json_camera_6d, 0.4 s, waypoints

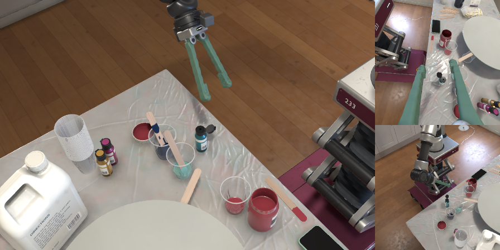R 68 -89 1047, 38 89 24, -66 45 -60, 66. Camera 1003, -6 -61 -79
{"arm": {"position": [0.068, -0.089, 1.047], "rotation": [0.644, -0.070, -0.762, -0.663, 0.447, -0.601], "gripper": 0.066}}

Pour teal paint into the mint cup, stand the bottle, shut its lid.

{"arm": {"position": [0.035, -0.121, 1.111], "rotation": [0.424, -0.043, -0.905, -0.846, 0.337, -0.412], "gripper": 0.060}}
